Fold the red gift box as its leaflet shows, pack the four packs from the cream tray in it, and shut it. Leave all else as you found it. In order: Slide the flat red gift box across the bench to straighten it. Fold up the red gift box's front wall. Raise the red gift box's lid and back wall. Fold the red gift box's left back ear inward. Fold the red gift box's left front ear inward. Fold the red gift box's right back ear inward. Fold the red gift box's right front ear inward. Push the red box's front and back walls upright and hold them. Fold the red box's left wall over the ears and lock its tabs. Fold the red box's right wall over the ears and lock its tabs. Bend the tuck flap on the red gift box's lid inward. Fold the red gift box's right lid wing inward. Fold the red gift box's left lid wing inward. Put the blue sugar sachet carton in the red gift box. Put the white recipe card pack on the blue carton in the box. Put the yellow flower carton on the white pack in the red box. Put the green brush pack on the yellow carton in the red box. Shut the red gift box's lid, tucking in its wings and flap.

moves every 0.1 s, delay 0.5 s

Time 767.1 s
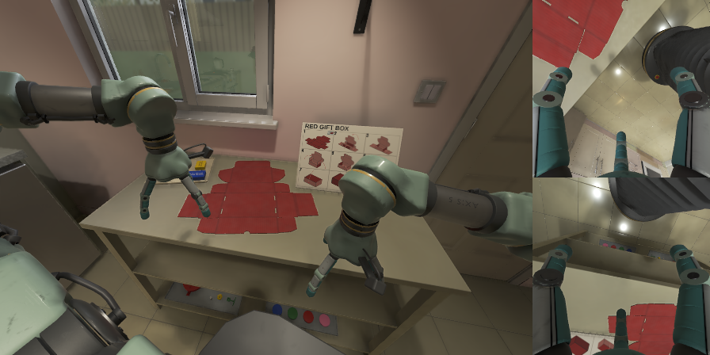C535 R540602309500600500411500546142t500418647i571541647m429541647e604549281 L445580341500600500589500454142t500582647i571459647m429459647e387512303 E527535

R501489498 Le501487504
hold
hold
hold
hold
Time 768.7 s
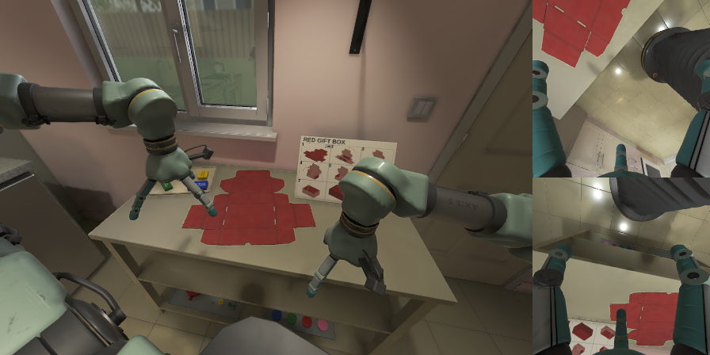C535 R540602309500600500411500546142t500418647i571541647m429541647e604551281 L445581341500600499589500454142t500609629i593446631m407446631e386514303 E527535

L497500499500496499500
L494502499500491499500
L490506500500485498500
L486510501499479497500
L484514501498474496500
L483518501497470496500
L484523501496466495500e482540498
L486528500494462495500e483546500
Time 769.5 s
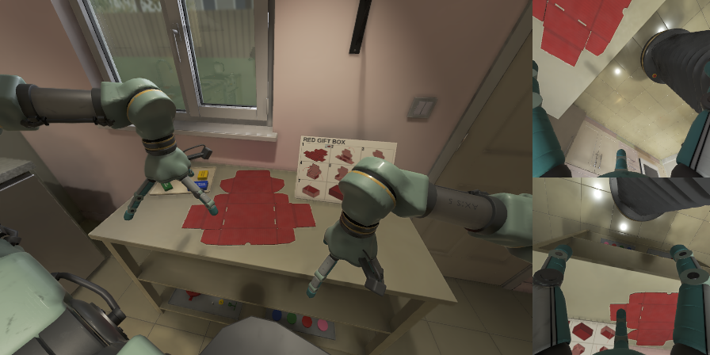C535 R540602309500600500411500546142t500418647i571541647m429541647e604551281 L444581342501600499591499458142t500609627i595445629m405445629e385516302 E527535

L490533500492459495500e484555503
L496538500490457495500e489557506
L504542500489456496500e494563511
L513544500488456497500e501565517
L523545499486457498500e508568522
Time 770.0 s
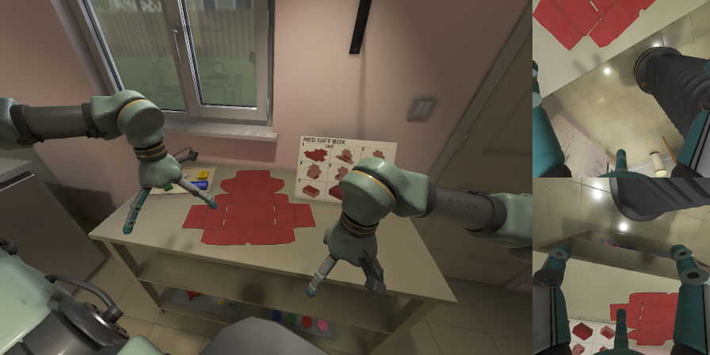C535 R540602309500600500411500546142t500418647i571541647m429541647e604551281 L438588343507600498600493494142t500609627i596445629m404445629e378528301 E527535

L533545500485458500500e517567528
L542543500485460502500e526565533
L551538501486462504500e536558539
L558533501487465507500e544552543
L563527501489467509500e550542545
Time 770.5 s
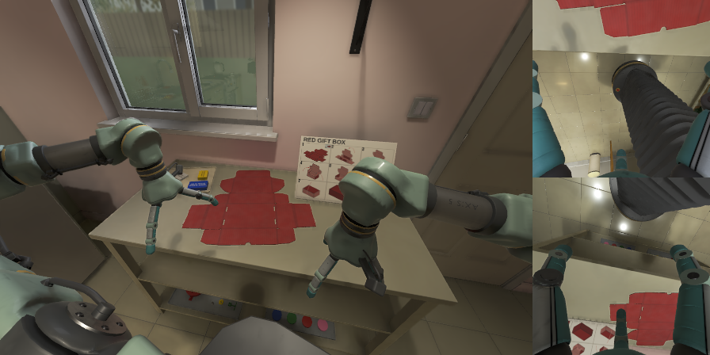C535 R540602309500600500411500546142t500418647i571541647m429541647e604551281 L439603343517598491587490549142t500609627i596445629m404445629e376551304 E527535

L566521501492469511500e557532547
L566514500495471513500e560522546
L565508500498473514500e563512545
L561503501501474515500e563504542
L557499501504476515500e563495539
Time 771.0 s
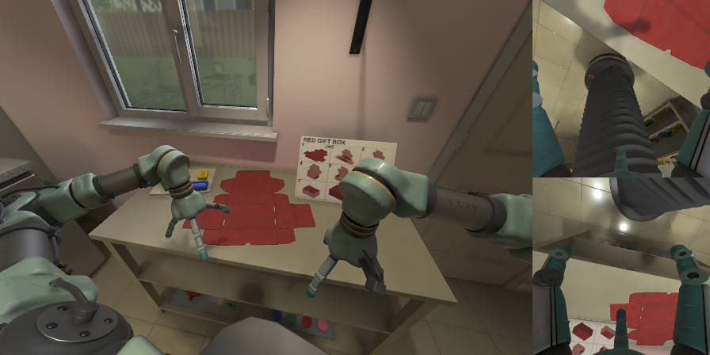C535 R540603309500600500411500546142t500418647i571541647m429541647e604551281 L456619344520596481551506586142t500609627i596445629m404445629e388573317 E527535

L552495501506477514500e561490534
L547492502508479513500e559484530
L541490502510481512500e553482525
L535490502511483511500e548480521
L529490502511485509500e542482516
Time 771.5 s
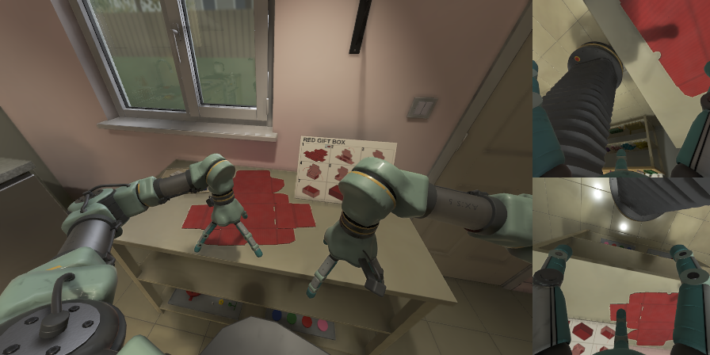C535 R540602308500600500411500546142t500418647i571541647m429541647e604551280 L479624344510598481515517597142t500609627i596445629m404445629e410578334 E527535

L523490502510488507500e535484512
L518491502508490505500e529485509
L513493501506493504500e520490506
L508495500504495502500
hold
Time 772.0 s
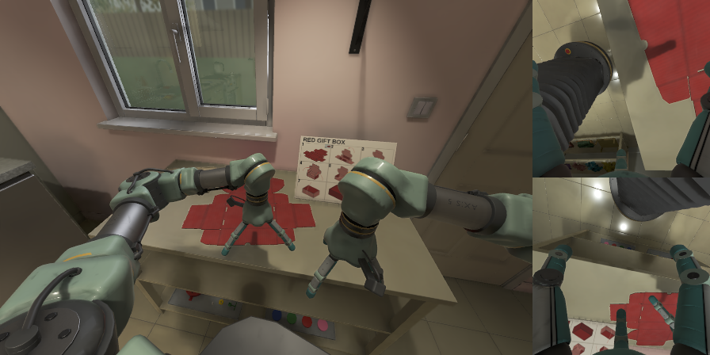C535 R540602308500600500411500546142t500418647i571541647m429541647e603551281 L495622346497600493487506599142t500609627i596445629m404445629e429571343 E527535

hold
L500498499501500500500
hold
hold
hold
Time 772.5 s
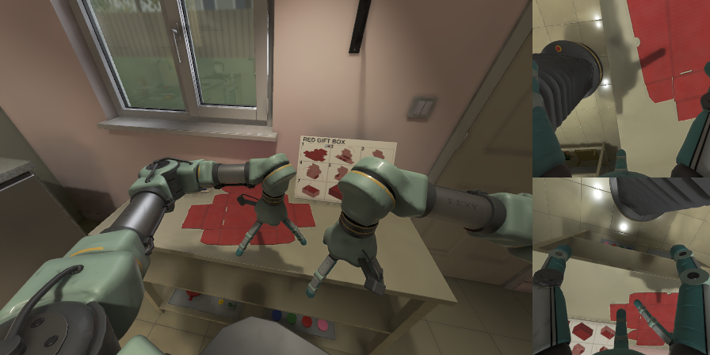C535 R540602308500600500411500546142t500418647i571541647m429541647e603550281 L501620347491600502476496597142t500609627i596445629m404445629e436567346 E527535

hold
L501498498
L501497497
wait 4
Rt500497498i503502498m497502498
Rt500488493i511506494m489506494
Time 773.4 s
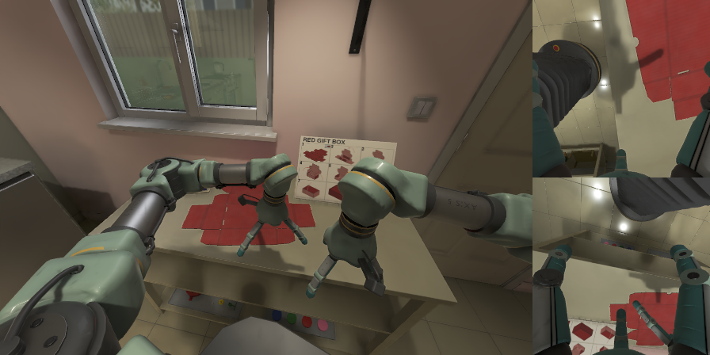C535 R540602308500600500411500546142t500418647i571541647m429541647e603551281 L501620347491600503475495597142t500609627i596445629m404445629e437567346 E527535

Rt500479486i519511487m481511487
Rt500478483i520512484m480512484
Rt500484487i515509487m485509487
Rt500493494
Rt500498498
hold
R501499500500499500500t500503502i497498502m503498502 L500500498t500498502i498501502m502501502
